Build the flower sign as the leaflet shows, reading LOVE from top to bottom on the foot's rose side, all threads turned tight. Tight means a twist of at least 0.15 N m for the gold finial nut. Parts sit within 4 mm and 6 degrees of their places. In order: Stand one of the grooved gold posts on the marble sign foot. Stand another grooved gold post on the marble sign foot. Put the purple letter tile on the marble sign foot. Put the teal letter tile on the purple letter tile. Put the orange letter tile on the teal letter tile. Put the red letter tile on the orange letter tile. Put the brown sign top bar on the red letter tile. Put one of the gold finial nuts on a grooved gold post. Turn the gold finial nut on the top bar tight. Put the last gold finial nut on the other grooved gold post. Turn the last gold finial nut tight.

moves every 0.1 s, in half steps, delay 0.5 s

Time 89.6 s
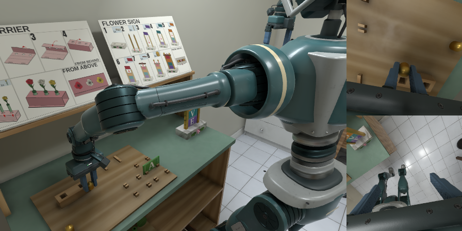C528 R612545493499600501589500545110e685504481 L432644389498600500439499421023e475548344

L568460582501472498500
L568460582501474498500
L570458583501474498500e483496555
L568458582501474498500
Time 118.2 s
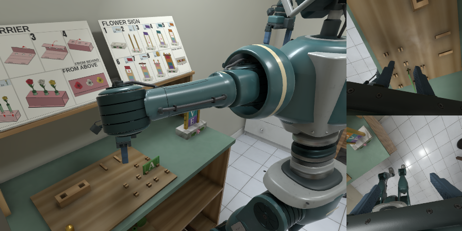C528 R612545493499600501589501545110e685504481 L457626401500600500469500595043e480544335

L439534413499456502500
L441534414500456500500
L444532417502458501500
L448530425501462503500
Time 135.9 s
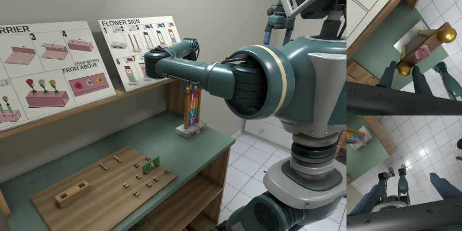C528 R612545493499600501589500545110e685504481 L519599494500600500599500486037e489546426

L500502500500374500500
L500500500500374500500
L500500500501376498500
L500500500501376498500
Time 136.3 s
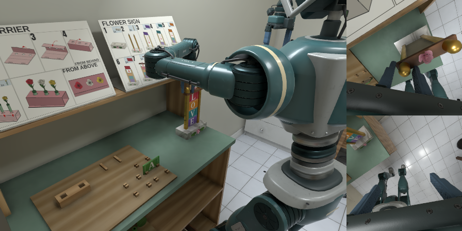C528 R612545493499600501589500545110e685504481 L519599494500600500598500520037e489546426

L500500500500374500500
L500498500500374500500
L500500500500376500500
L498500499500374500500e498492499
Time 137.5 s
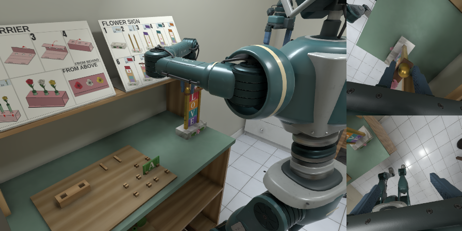C528 R612545493499600501589500545110e685504481 L519598494501600500403501525037e489546426

L500500500500376500500
L500500500500384500463
L500500500500424500500
L500500500500470500500
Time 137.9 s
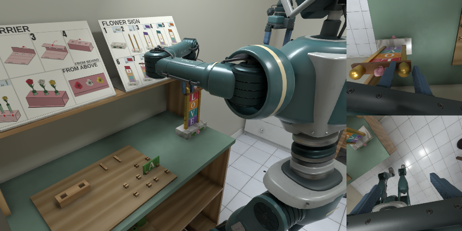C528 R612545493499600501589500545110e685504481 L519598494501600500420501440037e489546426

hold
L500500500500508500500
L500500500500550500500
L500500500500596500500
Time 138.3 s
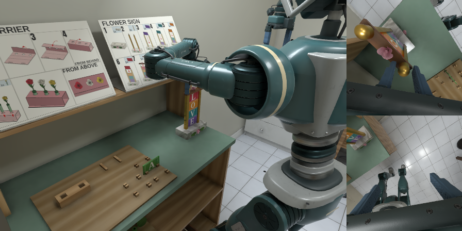C528 R612545493499600501589500545110e685504481 L519598494501600500496500400033e489547426

L500500500500620500500
L500500500500626500500
L500500500500624500500
L500500500500624500500
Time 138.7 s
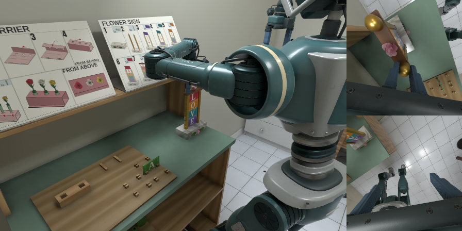C528 R612545493499600501589500545110e685504481 L519598494501600500507500400023e489547426

L500500500500626500500
L501500498500626500500
L501500498500626500500
L498500499500624500500
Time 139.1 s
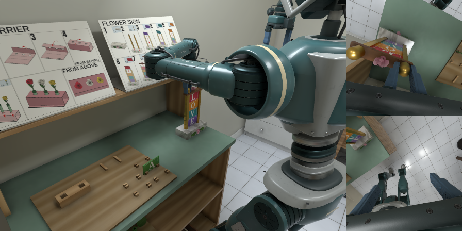C528 R612545493499600501589500545110e685504481 L519598494500600500435500424023e489547426

L498500499498626499500
L498500499498626499500
L501500498500624500500
L501500498500626500500
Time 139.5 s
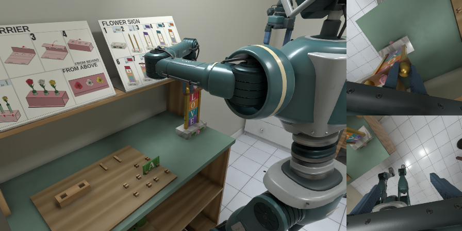C528 R612545493499600501589500545110e685504481 L519598494500600500400500503023e489547426

L500500500500626500500
L500500500500626500500
L500500500500626500500
L500500500500624500500
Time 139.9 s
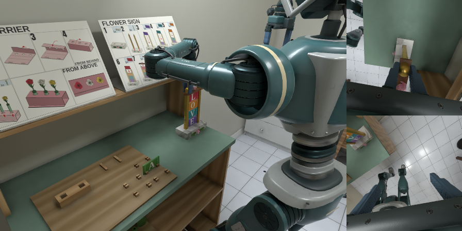C528 R612545493499600501589500545110e685504481 L519598494501600500440500580023e489547426

L500500500500624500500
L500500500500626500500
L500500500500626500500
L500500500500616500500
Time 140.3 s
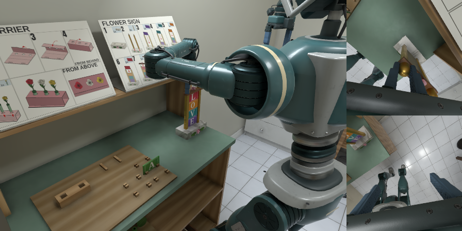C528 R612545493499600501589500545110e685504481 L519599494501600500525500597023e489547426

L500500500500576500500
hold
hold
hold
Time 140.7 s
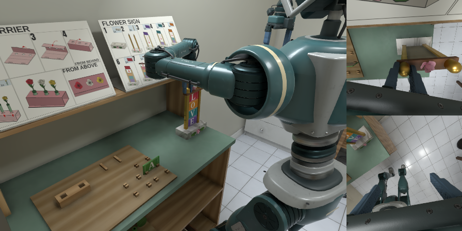C528 R612545493499600501589500545110e685504481 L519599494501600500586499551023e489546426

L500500500500500500514
hold
hold
hold
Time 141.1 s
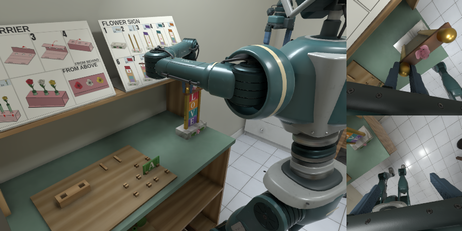C528 R612545493499600501589500545110e685504481 L519599494501600500599499486023e489546426

L500500500500474500500
L500500500500426500500
L500500500500390500500e500496500
L500500500500376500500
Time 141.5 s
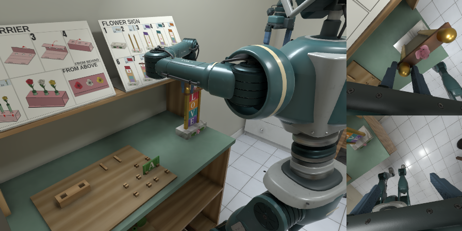C528 R612545493499600501589500545110e685504481 L519599494501600500599499486036e489546426

L500500500500374500500
L501500498500376500500
L500500500500376500500
L500500500500376500500
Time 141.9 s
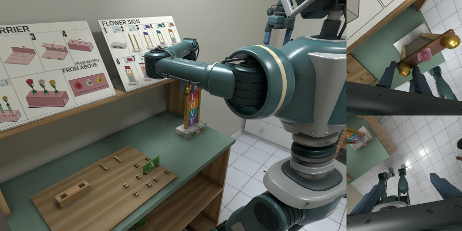C528 R612545493499600501589500545110e685504481 L519599494501600500600499509037e489547426

L500500500500376500500
Re498500499 L500500500500374500500e500494500
L500500500500374500500
L500498500500376500500
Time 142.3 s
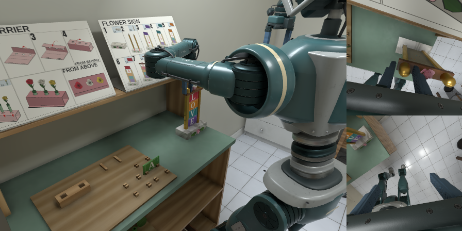C528 R612545493499600501589500545110e686503481 L519599494500600500555500583037e489546426

L500498500500376500500
L500500500500376500500
L500500500500374500500
L500500500500374500500
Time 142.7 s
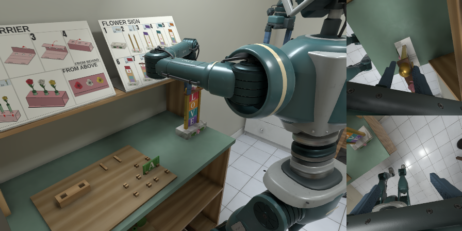C528 R612545493499600501589500545110e685504481 L519599494501600499469501595037e489546426

L500500500500376500500
L500500500500376500500
L500500500499374502500
L500500500499374502500
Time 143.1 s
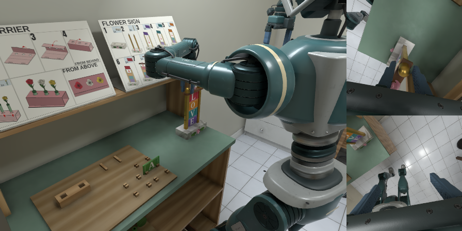C528 R612545493499600501589500545110e685504481 L519598494501600499407501536037e489546426

L500500500500374500500e501494503
L500500500502376501500
L500498500502402501463
L500500500500448500500
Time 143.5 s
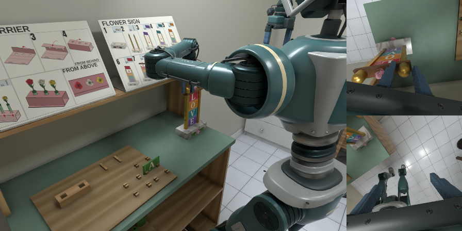C528 R612545493499600501589500545110e685504481 L519598494501600500414501449037e489547426

hold
hold
hold
hold
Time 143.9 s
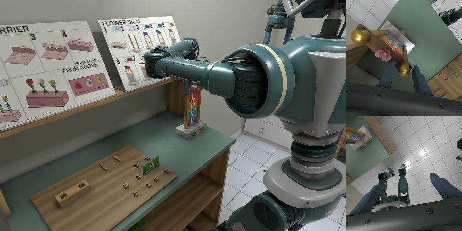C528 R612545493499600501589500545110e685503481 L519598494501600500486500401037e489546426

L500502500500528500500
L500502500500576500500
L500502500500610500500
L500502500500622500500
L500502500500624500500
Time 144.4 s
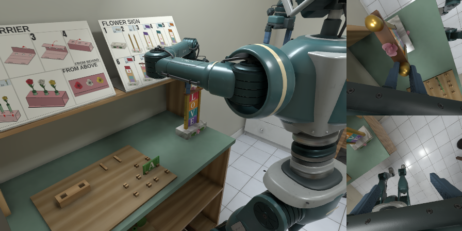C528 R612545493499600501589500545110e686503481 L519598494500600500509500400023e489546426

L500502500500624500500
L500502500500626500500
L500502500500626500500
L498502499500626500500
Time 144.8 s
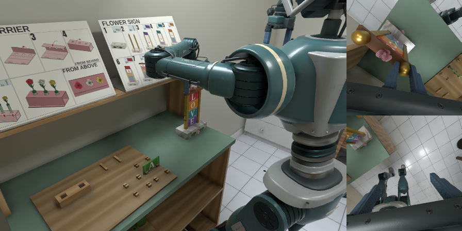C528 R612545493499600501589500545110e686503481 L519598494500600500464500407023e489546426

L498502499500624500500
L500502500500624500500
L500502500500626500500
L500502500500626500500
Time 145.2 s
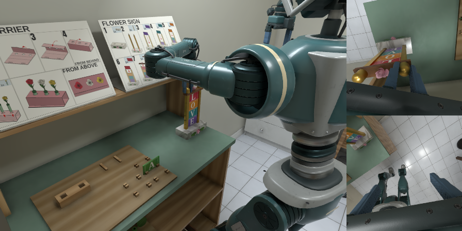C528 R612545493499600501589500545110e686503481 L519598494501600500405500470023e489546426

L500502500500626500500
L500502500500624500500
L500502500500626500500
L500502500500626500500
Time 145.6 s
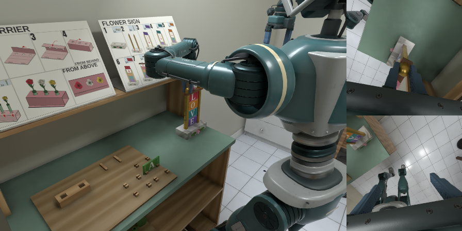C528 R612545493499600501589500545110e686503481 L519598494501600500417501556023e489546426

L500502500500624500500
L500502500500624500500
L500502500500626500500
L498502499500626500500
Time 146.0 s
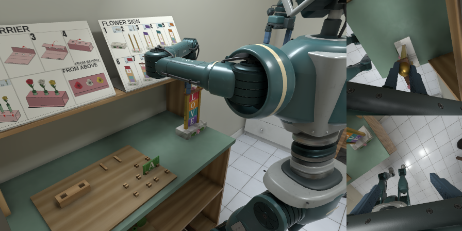C528 R612545493499600501589500545110e685503481 L519598494501600500492500600023e489546426

L501502498500628500500
L500500500500600500500
L500500500500552500500
hold
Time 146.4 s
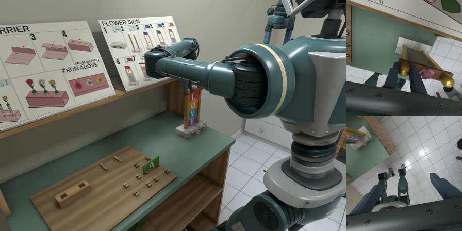C528 R612545493499600501589500545110e685503481 L519598494501600500572500569023e489546426

hold
L500500500500502500517
hold
hold
